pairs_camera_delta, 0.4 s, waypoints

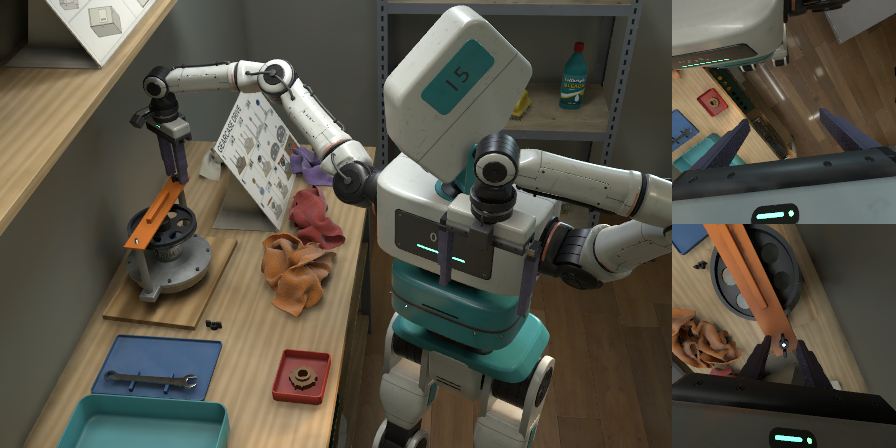R -404 -126 1984, 4 80 61, -69 -41 59, 47. L 244 112 1293, 4 79 61, 84 30 -45, 128. Base. Camera 1330, -4 -79 -61

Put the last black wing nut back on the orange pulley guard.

R: position x=+0 y=-26 z=-28 rotation rx=-0.2 ry=-2.3 rz=-1.7 grip=-15 | base forward=+0 left=+0 turn_left=+0.0
